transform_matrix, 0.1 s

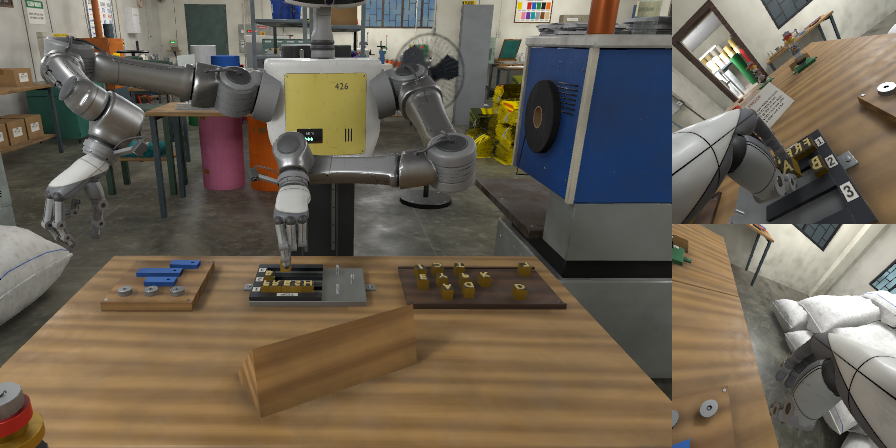R 525 -521 132, 0 1 -100, 61 -79 0, 29, tips 15 28 134, 25 73 135, 7 73 135, -11 44 72. L 539 -140 65, 16 -1 -99, -98 8 -16, 9, tips 16 -33 134, 17 -68 135, 7 -49 68, -11 -46 60. Base. Camera 1478 -185 478, -93 14 -34, 15 99 0
right matrix: 0.794 0.607 -0.001 0.525 0.607 -0.794 0.005 -0.521 0.003 -0.004 -1.000 0.132; gripper: 0.029; thumb: 0.015 0.028 0.134; index: 0.025 0.073 0.135; middle: 0.007 0.073 0.135; ring: -0.011 0.044 0.072
left matrix: -0.082 -0.983 0.162 0.539 -0.997 0.081 -0.012 -0.140 -0.001 -0.162 -0.987 0.065; gripper: 0.009; thumb: 0.016 -0.033 0.134; index: 0.017 -0.068 0.135; middle: 0.007 -0.049 0.068; ring: -0.011 -0.046 0.060
base: 0.000 0.000 0.000

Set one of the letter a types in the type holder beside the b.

right matrix: 0.794 0.608 0.000 0.525 0.608 -0.794 0.004 -0.520 0.002 -0.004 -1.000 0.133; thumb: 0.014 0.028 0.134; index: 0.026 0.073 0.135
left matrix: -0.086 -0.983 0.163 0.538 -0.996 0.083 -0.021 -0.147 0.007 -0.164 -0.986 0.065; gripper: 0.000; thumb: 0.017 -0.046 0.130; index: 0.019 -0.055 0.132; middle: 0.007 -0.048 0.068
